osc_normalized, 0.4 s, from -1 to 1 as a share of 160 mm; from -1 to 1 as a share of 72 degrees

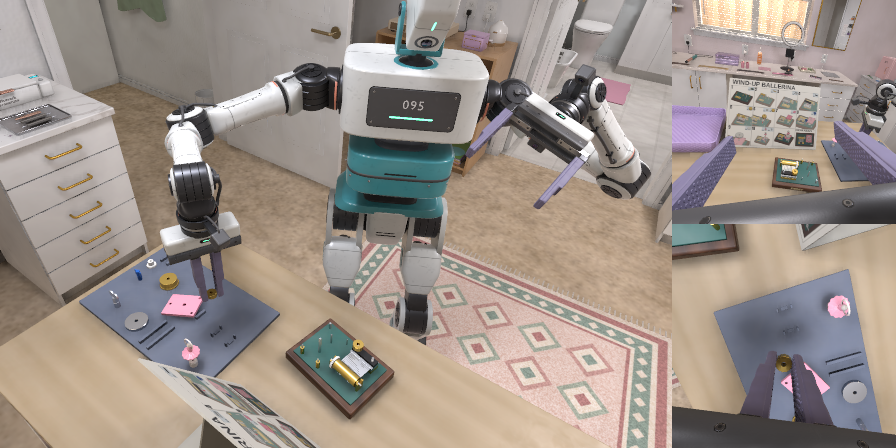R 513 -384 907, 0 -1 -100, 56 -83 1, 20. L 450 132 1192, 72 -63 -30, -56 -78 29, 128. Base. Camera 1086 -131 1562, -78 -2 -62, -7 100 6

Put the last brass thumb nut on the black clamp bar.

[0.152, 0.560, 0.028, 0.001, -0.002, 0.178, 0.78, 0.000, 0.000, 0.000, 0.000, 0.000, 0.000, -1.00, 0.000, 0.000, 0.000]
